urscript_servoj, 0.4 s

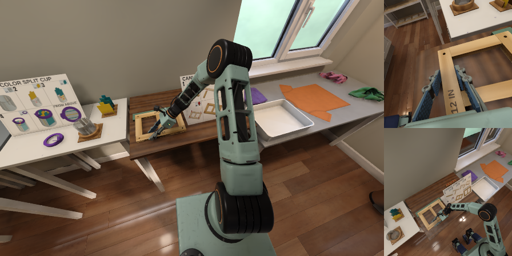R joints 8 51 24 102 -133 -41 -129, 489 287 26, -10 72 -69, 99 14 -1, 39. Torso joints 362. Base. Camera -5 122 643, 63 -10 -77, -16 -99 0
servoj([0.1399, 0.8824, 0.4123, 1.7782, -2.3284, -0.7124, -2.2506])
rq_move(182)
set_torso([0.362])
set_base([0.000, 0.000, 0.0000])

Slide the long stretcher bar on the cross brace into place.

servoj([0.1378, 0.8835, 0.4110, 1.7725, -2.3293, -0.7147, -2.2479])
rq_move(148)
set_base([0.000, 0.000, -0.0001])
